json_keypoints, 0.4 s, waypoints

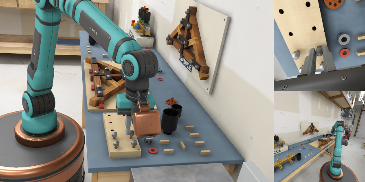R 275 -684 54, 0 1 -100, 98 -22 0, 16. Base. Camera -62 -1352 560, 41 80 -44, 91 -40 10
{"arm": {"points": [275.3, -685.0, 174.0, 257.5, -680.3, 54.1, 292.9, -688.2, 54.0]}, "base": [0.0, 0.0, 0.000]}

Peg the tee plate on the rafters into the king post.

{"arm": {"points": [289.0, -653.6, 225.7, 279.1, -651.0, 105.7, 299.0, -655.4, 105.7]}, "base": [0.0, 0.1, 0.000]}
